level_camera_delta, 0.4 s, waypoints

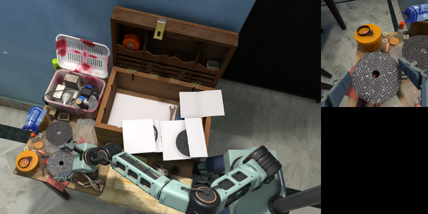R -268 1177 320, -72 69 6, 3 -5 100, 109. Camera 1240, 10 89 44, 99 -11 0

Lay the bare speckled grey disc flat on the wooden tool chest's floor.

R556361555494516492491
